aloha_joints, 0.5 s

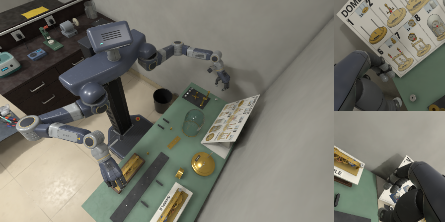R joints 105 96 -79 125 54 -53 49, 435 -420 258, 35 -21 -91, 89 -22 39, 34, tips 14 22 124, 24 71 125, 6 71 125, -10 40 66, -21 39 59. L joints 78 81 -74 73 86 -64 -16, 534 500 169, 3 0 -100, -99 11 -3, 38, tips 15 -20 124, 24 -73 125, 6 -74 125, -10 -40 66, -22 -39 60. Torso joints 535. Base. Camera 645 -431 1108, -27 46 -85, 80 59 7
[1.364, 1.420, -1.295, 1.266, 1.506, -1.124, -0.275, 0.40, 0.015, -0.020, 0.124, 0.024, -0.073, 0.125, 0.006, -0.074, 0.125, -0.010, -0.040, 0.066, -0.022, -0.039, 0.060, 1.826, 1.671, -1.386, 2.186, 0.948, -0.932, 0.856, 0.35, 0.014, 0.022, 0.124, 0.024, 0.071, 0.125, 0.006, 0.071, 0.125, -0.010, 0.040, 0.066, -0.021, 0.039, 0.059, 0.535, 0.000, 0.000, 0.000]

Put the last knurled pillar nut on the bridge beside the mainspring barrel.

[1.294, 1.288, -1.370, 1.089, 1.495, -1.011, -0.457, 0.33, 0.015, -0.021, 0.124, 0.023, -0.072, 0.125, 0.007, -0.073, 0.125, -0.010, -0.040, 0.066, -0.021, -0.039, 0.060, 1.827, 1.669, -1.388, 2.187, 0.944, -0.930, 0.856, 0.35, 0.014, 0.022, 0.124, 0.024, 0.071, 0.125, 0.006, 0.071, 0.125, -0.010, 0.040, 0.066, -0.021, 0.039, 0.059, 0.536, 0.000, 0.000, 0.000]
